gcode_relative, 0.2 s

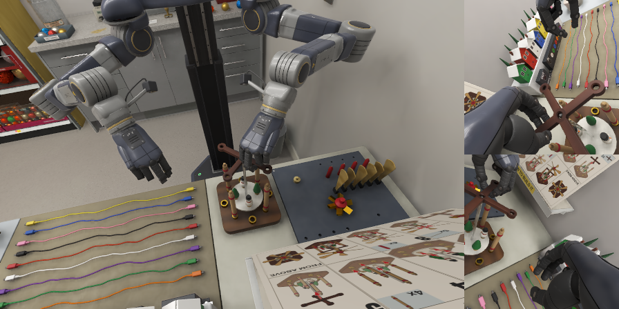R 513 -171 268, 0 0 -100, 86 51 0, 17, tips 15 31 124, 24 63 126, 6 63 125, -10 40 66, -21 39 60. L 528 69 249, 3 -1 -100, -64 77 -3, 9, tips 14 -34 124, 23 -59 125, 5 -57 125, -10 -43 56, -22 -42 51. Base. Camera 883 -16 708, -65 5 -76, 19 98 -9

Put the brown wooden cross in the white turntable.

T1 G91 G1 X0.0 Y0.0 Z0.0 A0.0 B0.0 C0.0 S16.5
T2 G91 G1 X-0.7 Y0.3 Z-6.9 A0.0 B0.0 C0.0 S0.0
